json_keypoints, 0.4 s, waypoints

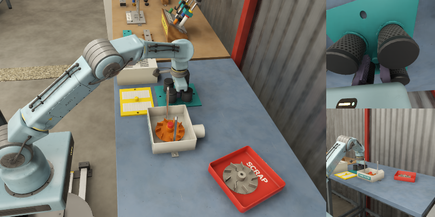R 648 257 25, 0 0 -100, -1 100 0, 25. Base. Camera 437 -581 715, 13 72 -68, 99 -15 3
{"arm": {"points": [648.2, 256.9, 145.1, 648.2, 234.9, 25.0, 647.8, 279.6, 25.2]}, "base": [0.0, 0.0, 0.000]}

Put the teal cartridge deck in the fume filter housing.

{"arm": {"points": [648.2, 256.9, 145.1, 648.1, 247.3, 25.1, 647.9, 267.3, 25.1]}, "base": [0.0, -0.5, 0.000]}
